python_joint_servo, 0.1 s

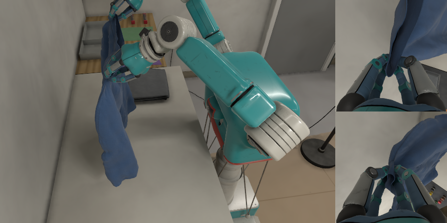R joints 148 65 -97 87 -71 68 95, 508 -158 569, 76 24 -60, -57 69 -44, 0, tips 0 -9 124, 8 0 125, 0 5 127, -9 0 124. L joints 148 68 -98 88 -70 67 -88, 510 180 564, 75 -26 -60, -58 -69 -43, 4, tips 0 8 124, 7 0 126, 0 -9 126, -7 0 126. Torso joints 362. Base. Camera 444 737 946, -11 -72 -69, -99 15 0
right.servo_j([2.591, 1.136, -1.686, 1.520, -1.245, 1.187, 1.660])
right.gripper.move(0.000)
right.move_thumb(0.000, -0.009, 0.124)
right.move_index(0.008, 0.000, 0.125)
right.move_middle(0.000, 0.005, 0.127)
right.move_ring(-0.009, 0.000, 0.124)
left.servo_j([2.589, 1.190, -1.710, 1.536, -1.220, 1.171, -1.536])
left.gripper.move(0.004)
left.move_thumb(0.000, 0.008, 0.124)
left.move_index(0.007, 0.000, 0.126)
left.move_middle(0.000, -0.009, 0.126)
left.move_ring(-0.007, 0.000, 0.126)
torso.move(0.362)
base.move(0.000, 0.000, 0.000)

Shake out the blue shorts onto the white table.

right.servo_j([2.591, 1.136, -1.686, 1.521, -1.246, 1.186, 1.661])
right.move_thumb(0.000, 0.022, 0.100)
right.move_index(-0.034, 0.000, 0.083)
right.move_middle(0.000, -0.040, 0.081)
right.move_ring(0.029, 0.000, 0.087)
left.servo_j([2.589, 1.191, -1.710, 1.537, -1.222, 1.170, -1.535])
left.gripper.move(0.000)
left.move_thumb(0.000, -0.023, 0.099)
left.move_index(-0.037, 0.000, 0.082)
left.move_middle(0.000, 0.032, 0.083)
left.move_ring(0.036, 0.000, 0.082)
